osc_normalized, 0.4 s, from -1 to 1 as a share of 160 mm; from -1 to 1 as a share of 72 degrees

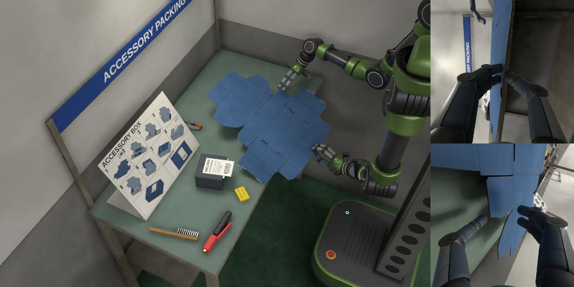R 606 -229 885, 28 84 -47, -26 54 80, 51, tips 0 -35 145, 12 34 147, -12 34 147. L 360 -36 781, 96 -24 15, 16 2 -99, 0, tips 0 8 145, 12 -6 145, -12 -7 147. Base. Camera 114 1199 2259, 34 -55 -76, -88 -47 -5

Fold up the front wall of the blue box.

[0.000, 0.000, 0.000, 0.000, 0.000, 0.000, 0.17, 0.000, 0.000, 0.000, 0.000, 0.000, 0.000, 0.000, 0.000, 0.000, 0.005, 0.001, -0.004, -0.002, -0.002, -0.004, 0.99, 0.000, 0.000, 0.000, 0.000, -0.009, 0.008, 0.000, 0.000, 0.000, 0.000, 0.000, 0.000]
